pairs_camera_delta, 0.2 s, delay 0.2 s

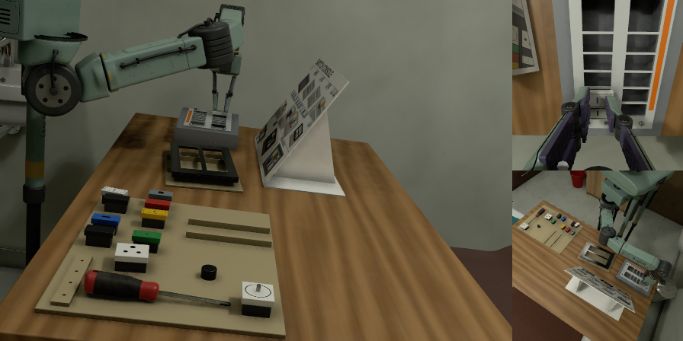R -101 -194 1831, -13 95 29, -99 -12 -7, 20. Base. Camera 454, 14 -95 -29

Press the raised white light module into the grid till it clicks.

position x=-2 y=+16 z=+5 rotation rx=-0.1 ry=+0.0 rz=+0.1 | base forward=+0 left=+0 turn_left=+0.0
